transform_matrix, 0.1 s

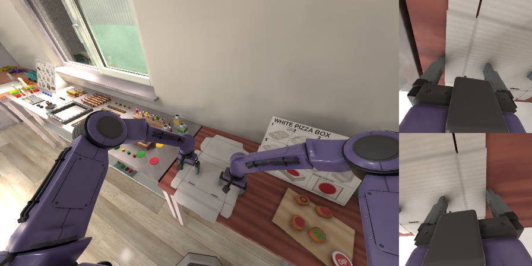R 458 -109 14, 2 3 -100, -34 -94 -3, 94. L 543 114 15, -1 -5 -100, -36 -93 5, 94. Base. Camera 132 7 668, 73 9 -68, 12 -99 0
right matrix: 0.939 -0.343 0.017 0.458 -0.343 -0.939 0.029 -0.109 0.006 -0.033 -0.999 0.014; gripper: 0.094
left matrix: 0.935 -0.355 -0.015 0.543 -0.356 -0.933 -0.048 0.114 0.004 0.051 -0.999 0.015; gripper: 0.094
base: 0.000 0.000 0.000

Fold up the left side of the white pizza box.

right matrix: 0.936 -0.353 0.019 0.452 -0.353 -0.934 0.051 -0.096 0.000 -0.054 -0.999 0.012
left matrix: 0.936 -0.351 -0.023 0.537 -0.352 -0.935 -0.054 0.128 -0.002 0.058 -0.998 0.014
base: 0.000 0.000 0.001
